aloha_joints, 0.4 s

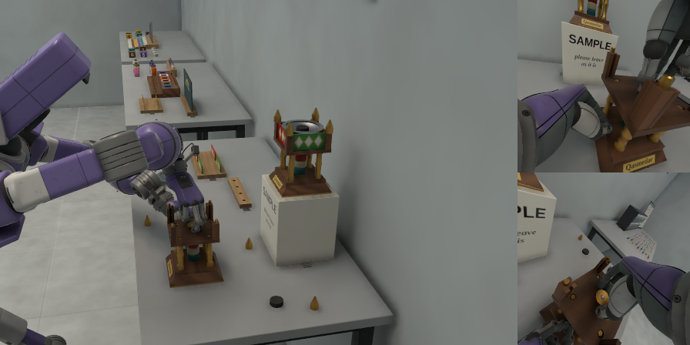R joints 144 10 -112 89 90 -103 142, 538 -58 142, 0 0 -100, 34 -94 0, 30, tips 11 24 124, 25 70 125, 7 68 125, -11 42 57. L joints 87 45 -71 113 38 -41 91, 538 -1 47, 1 -71 -70, -100 0 -1, 0, tips 19 -40 124, 17 -52 124, 7 -44 72, -10 -40 64. Torso joints 340. Base. Camera 392 -1307 833, 23 89 -40, 97 -24 2
[1.513, 0.788, -1.242, 1.980, 0.668, -0.717, 1.586, 0.00, 0.019, -0.040, 0.124, 0.017, -0.052, 0.124, 0.007, -0.044, 0.072, -0.010, -0.040, 0.064, 2.513, 0.180, -1.955, 1.560, 1.568, -1.796, 2.481, 0.31, 0.011, 0.024, 0.124, 0.025, 0.070, 0.125, 0.007, 0.068, 0.125, -0.011, 0.042, 0.057, 0.340, 0.000, 0.000, 0.000]

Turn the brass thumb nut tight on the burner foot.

[1.507, 0.785, -1.249, 1.970, 0.665, -0.716, 1.583, 0.00, 0.015, -0.040, 0.124, 0.017, -0.053, 0.125, 0.007, -0.044, 0.072, -0.010, -0.040, 0.064, 2.556, 0.311, -1.965, 1.801, 1.369, -1.600, 2.169, 0.35, 0.014, 0.022, 0.124, 0.024, 0.071, 0.125, 0.006, 0.071, 0.125, -0.010, 0.040, 0.065, 0.340, 0.000, 0.000, 0.000]
